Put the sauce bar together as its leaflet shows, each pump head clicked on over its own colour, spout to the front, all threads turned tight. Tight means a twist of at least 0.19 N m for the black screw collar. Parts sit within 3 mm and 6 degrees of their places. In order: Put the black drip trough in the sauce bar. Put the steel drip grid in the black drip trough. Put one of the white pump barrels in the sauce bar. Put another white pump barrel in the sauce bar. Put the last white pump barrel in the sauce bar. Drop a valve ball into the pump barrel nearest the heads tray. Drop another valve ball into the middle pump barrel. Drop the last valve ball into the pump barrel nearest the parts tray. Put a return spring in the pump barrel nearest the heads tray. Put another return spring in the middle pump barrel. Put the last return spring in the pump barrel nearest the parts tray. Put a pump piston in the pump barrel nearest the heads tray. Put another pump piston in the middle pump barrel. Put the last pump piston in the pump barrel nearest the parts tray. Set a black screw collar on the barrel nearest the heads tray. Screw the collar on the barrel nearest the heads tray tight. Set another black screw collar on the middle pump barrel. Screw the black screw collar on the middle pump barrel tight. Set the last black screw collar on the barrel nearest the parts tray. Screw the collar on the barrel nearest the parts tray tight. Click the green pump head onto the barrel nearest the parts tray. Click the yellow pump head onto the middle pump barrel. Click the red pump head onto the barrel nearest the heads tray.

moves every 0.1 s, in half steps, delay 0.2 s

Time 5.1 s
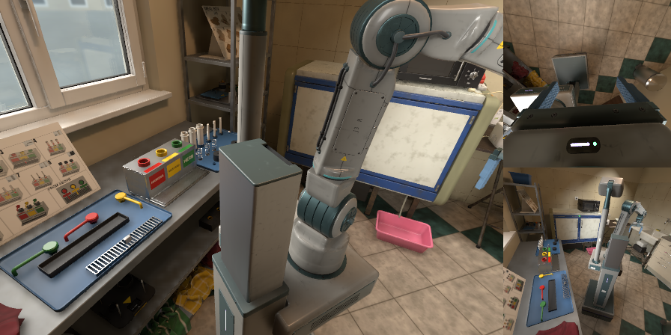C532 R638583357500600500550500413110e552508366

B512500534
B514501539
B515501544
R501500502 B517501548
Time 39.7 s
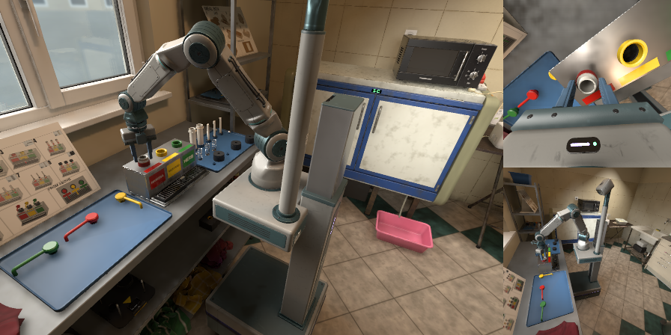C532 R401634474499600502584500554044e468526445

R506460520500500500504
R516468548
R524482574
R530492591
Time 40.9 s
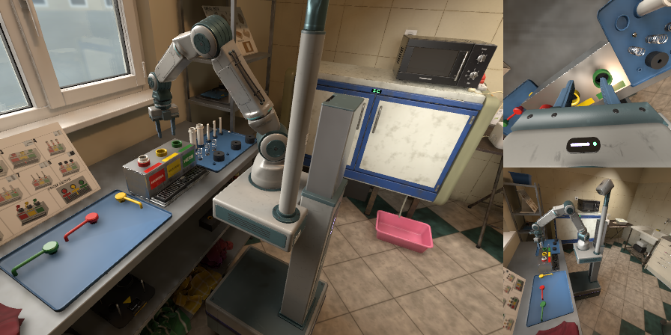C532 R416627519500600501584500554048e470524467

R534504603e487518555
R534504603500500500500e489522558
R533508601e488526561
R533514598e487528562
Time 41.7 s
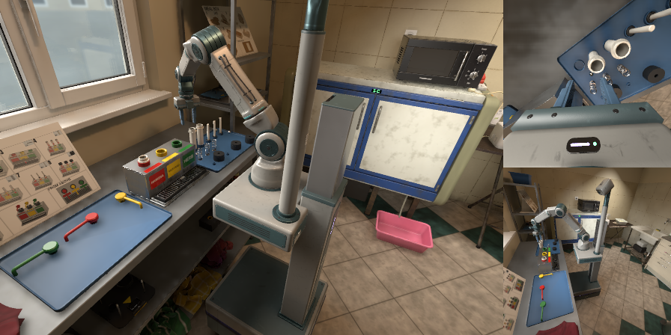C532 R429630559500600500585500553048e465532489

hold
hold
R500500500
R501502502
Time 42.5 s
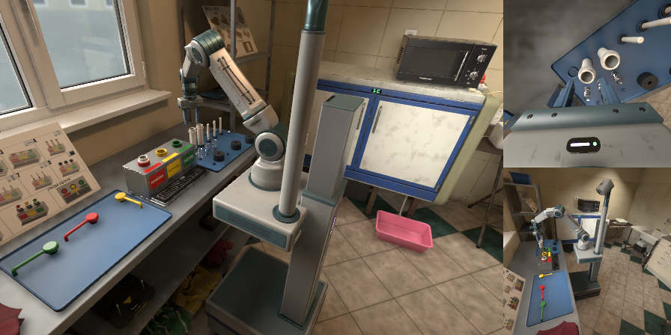C532 R431634564500600500585500553048e464535493

R500532500
R500524500
R501514502
hold
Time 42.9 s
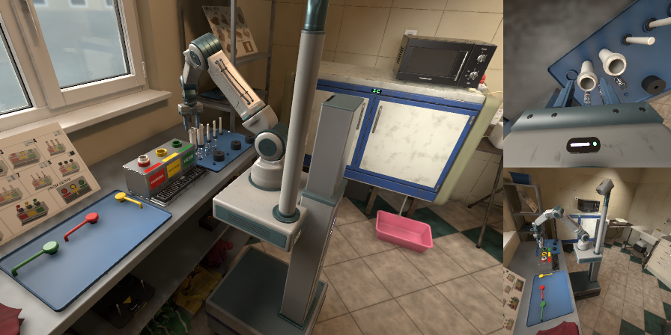C532 R431641564500600500585500553048e462537495

hold
R499500498500500500460
R499500498500500500460
R500500500500500500460
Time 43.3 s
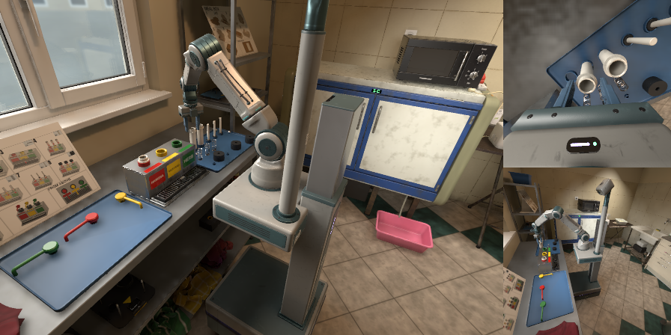C532 R431642564500600500585500553043e462538495

R500500500500500500490
R500500500500500500490
R500500500500500500490
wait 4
R502474499
R499448496
R493428476
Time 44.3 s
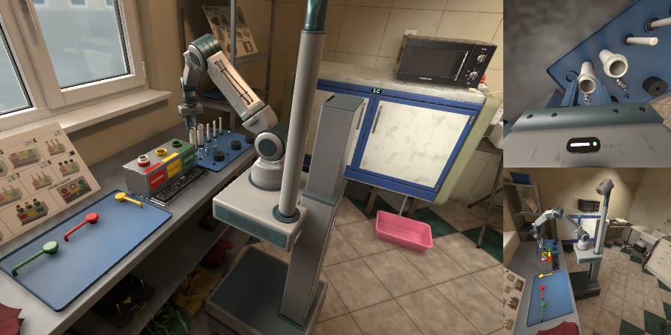C532 R431642564500600500585500553031e462538495

R488422455
R484418438
R481418430
R480420429
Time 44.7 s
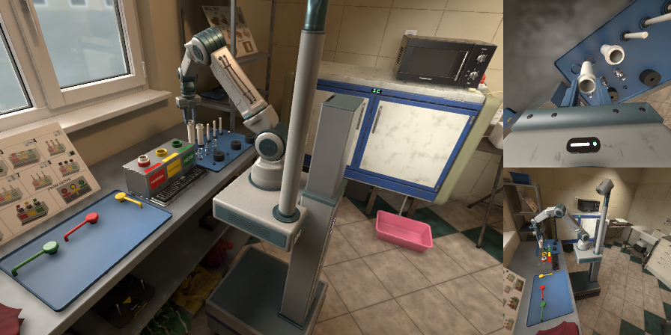C532 R430628559500600500585500553031e466531489

R481422426e532466444
R480430421
R476440415
R476458408
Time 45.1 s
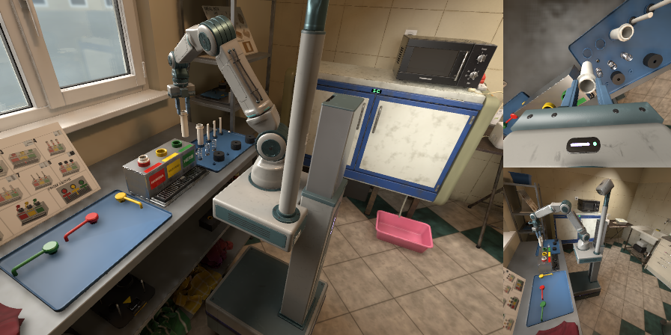C532 R426611544500600500585500553031e474522476

R473474400
R472486395
R472494395
R473504397
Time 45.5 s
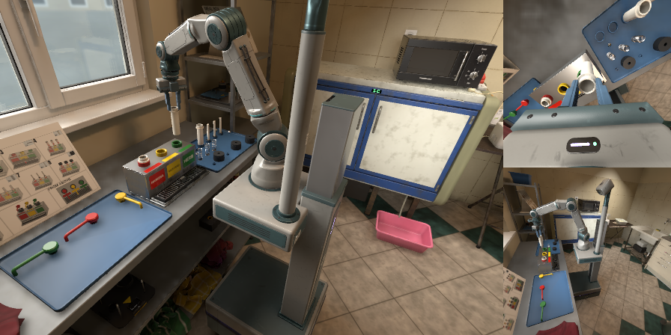C532 R419601521500600500585500553031e483516464

R474510402
R479512420
R484510445
R494506473
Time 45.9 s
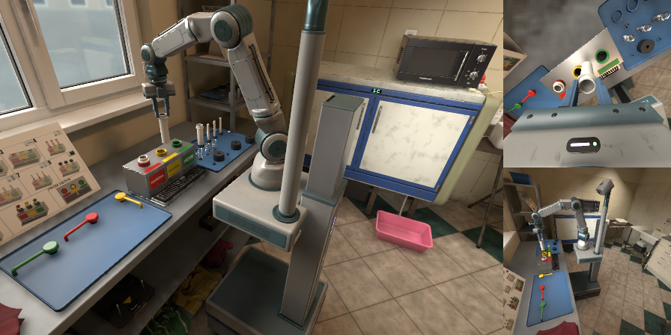C532 R414602502500600500585500553031e486515460

hold
R500500500
hold
R498502501
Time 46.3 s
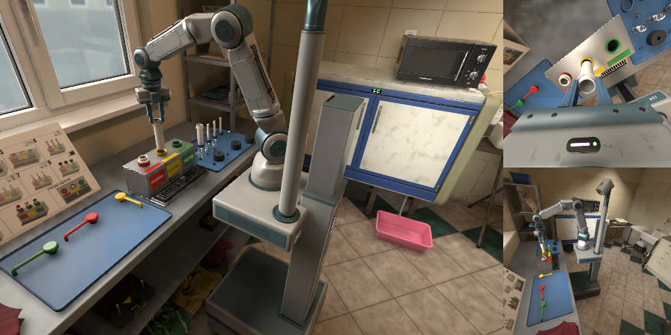C532 R412603494500600500585500553031e486515458

R499510503
R499520503
R500524500
R500522500
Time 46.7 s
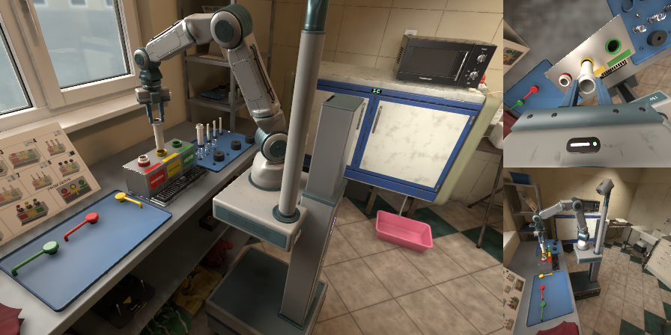C532 R412605495500600500585500553031e485515458

R500530500
R500542500e480510492
R500552500
R500556500
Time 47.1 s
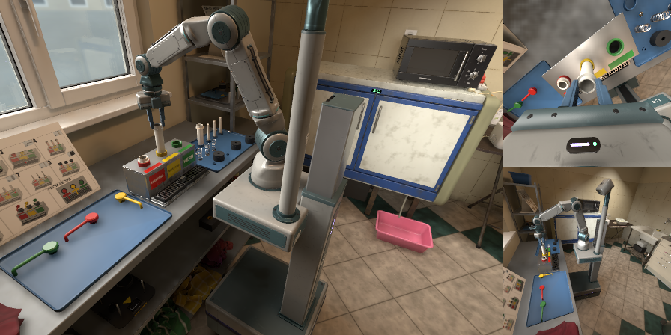C532 R412610495500600500585500553031e483516458

R500558500
R500560500
R500558500
R500552500
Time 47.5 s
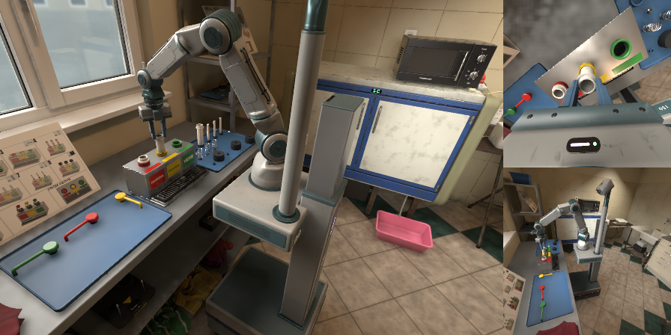C532 R412622495500600500585500553031e478519456

R501538502
R500522500
R500510500
hold
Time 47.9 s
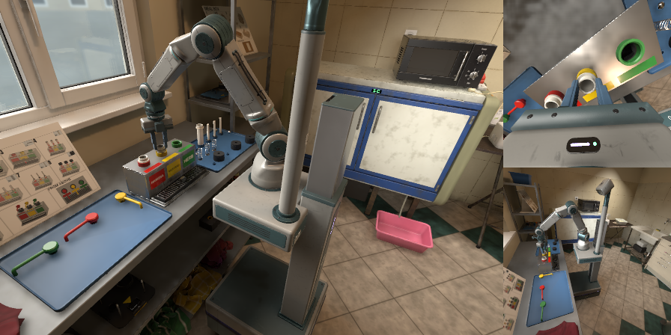C532 R412633495500600500585500553031e472522457

hold
R500502500500500500513
hold
hold
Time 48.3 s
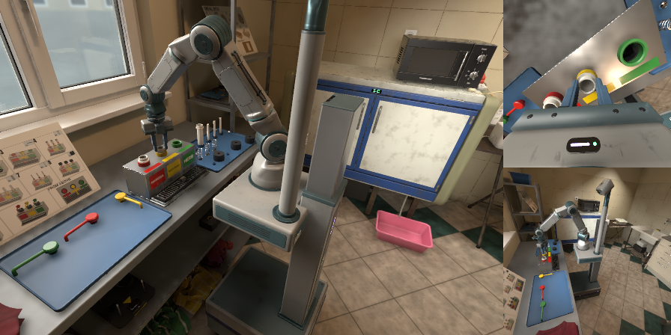C532 R412634495500600500585500553034e471523457

hold
R502488503
R503470505
R507462522500496500504
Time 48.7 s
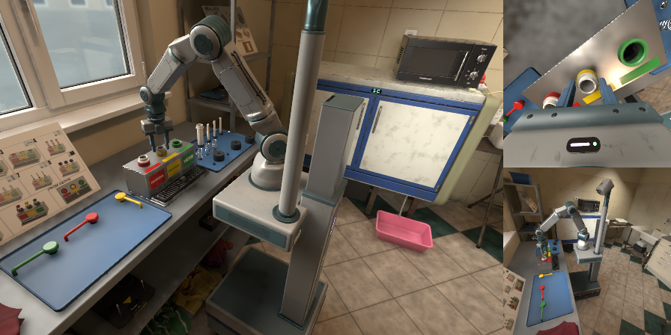C532 R412634495500600500585500553044e471523457

R517468549500490500500
R523480579500486500500
R529492596500482500500
R532498604500482500500
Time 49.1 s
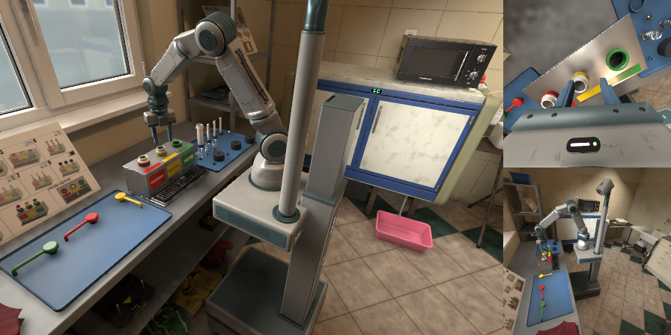C532 R414627502500600500582500557048e475520459

R533502606500482500500e487510545
R534502607500480500500
R534504607500480500500
R534502607500480500500
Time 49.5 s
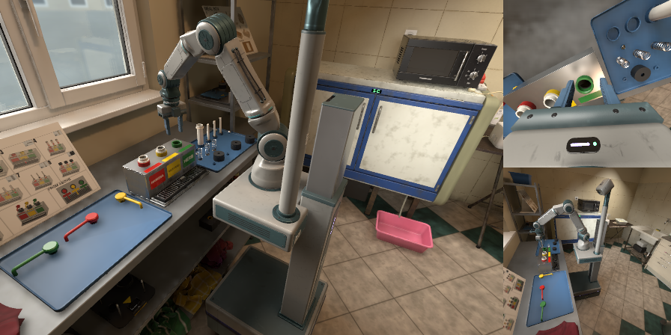C532 R422627527500600500572500569048e473522472

R533502606500482500500
R532502604502482499500
R532504607502480499500
R533508606500480500500
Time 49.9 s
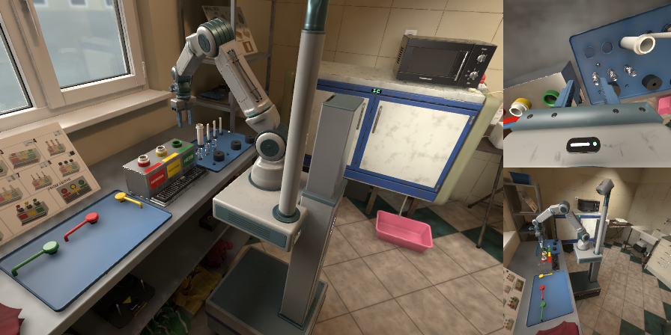C532 R429627547500600499563501578048e472525482

R533514606501482502500
R530516591501484502500
R522516567500488500500e494530545
R513510540500494500500e494522526
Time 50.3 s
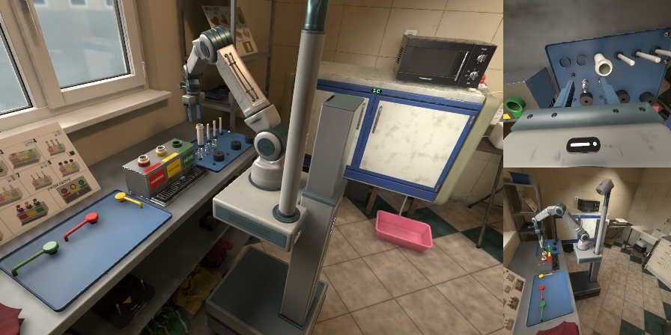C532 R437630572500600500550500587048e471533500

R504504517
hold
hold
hold
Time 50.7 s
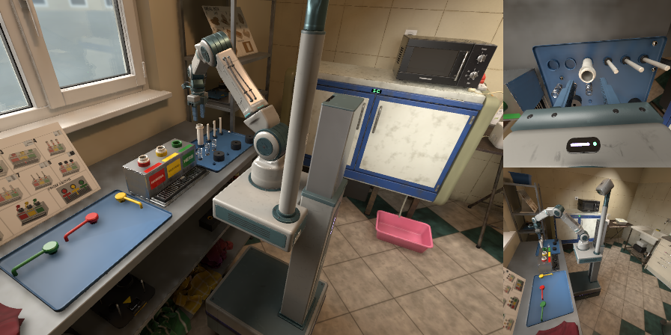C532 R438631577500600499547501588048e470536504

R500516500
R500530500503498501500
R500538500
R500536500
R501532502
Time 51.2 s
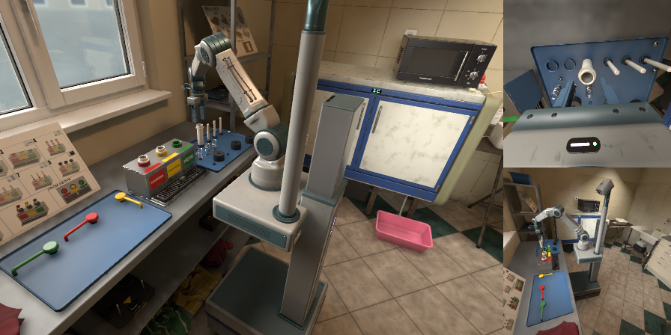C532 R438635577500600500547500588048e469537504

R500528500
hold
R499504498
hold
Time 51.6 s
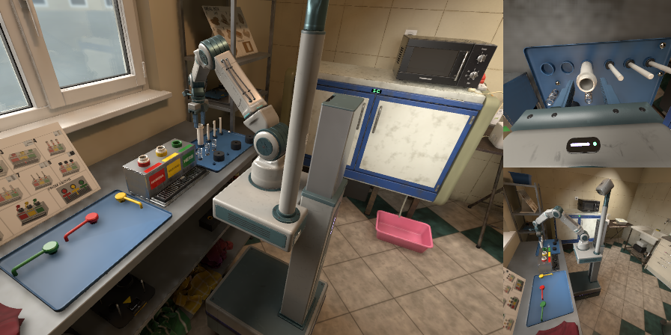C532 R438642577500600501547500588048e468540506

R500500500500500500460
R500500500500500500460
R500500500500500500469
hold
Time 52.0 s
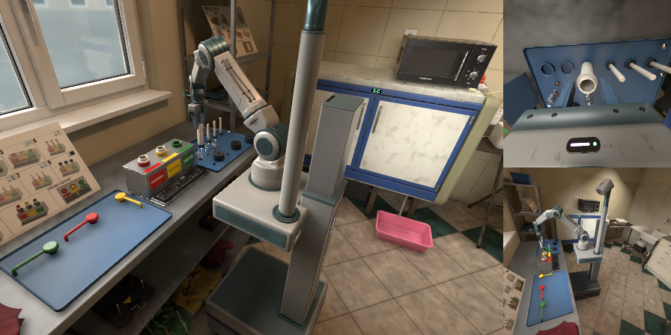C532 R438642577500600501547500588032e468540506

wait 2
R500474500
R499448496
R494436473
R489438449
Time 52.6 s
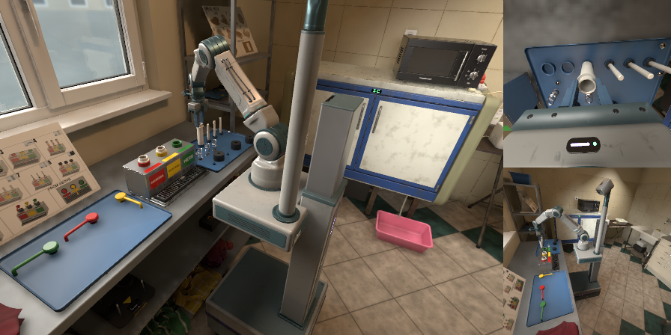C532 R438639577500600501547499588031e468539506

R483438429
R481438416
R480440410
R478440408
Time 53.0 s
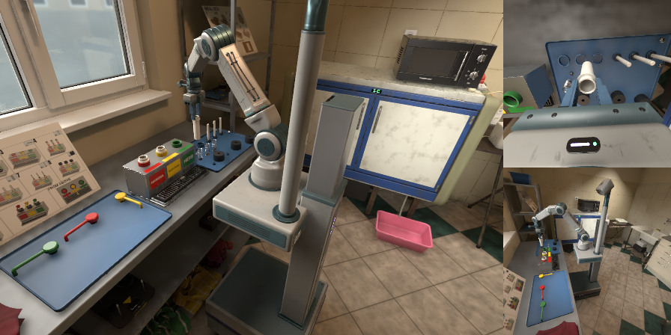C532 R435624563500600501547499588031e474528493

R478440411
R478440411e531468440
R480442410
R479448405
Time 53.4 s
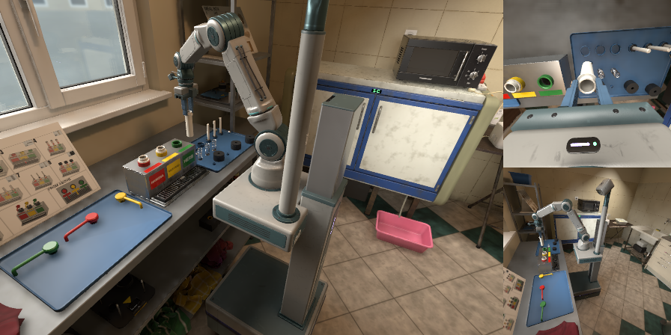C532 R430611543499600501547499588031e481519479

R478464404
R478482404
R480496421
R486506444
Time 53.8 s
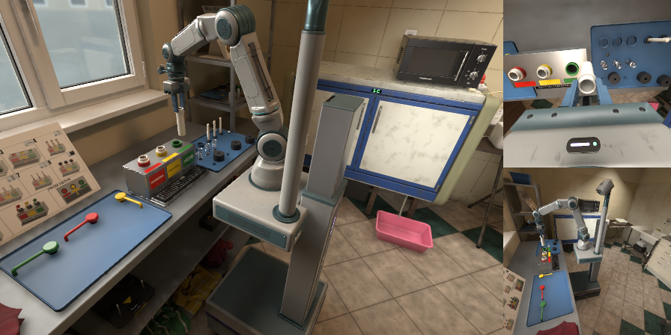C532 R426603525500600501547499588031e487515471

R494506473
R499502491
hold
hold
